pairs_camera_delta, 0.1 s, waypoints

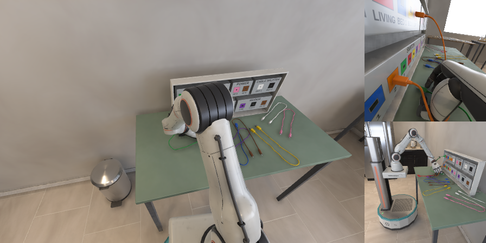R 107 52 979, 11 28 95, 99 -14 -8, 12, tips 24 43 155, 25 91 157, 9 62 105, -14 57 94, -31 55 84. Base. Camera 731, 0 -72 -70

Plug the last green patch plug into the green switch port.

position x=+0 y=-4 z=+4 rotation rx=+0.2 ry=+0.2 rz=-0.3 thumb thumb_x=+0 thumb_y=+0 thumb_z=+0 index index_x=+0 index_y=+0 index_z=+0 middle middle_x=+0 middle_y=+0 middle_z=+0 ring ring_x=+0 ring_y=+0 ring_z=+0 little little_x=+0 little_y=+0 little_z=+0 | base forward=+0 left=+0 turn_left=+0.0
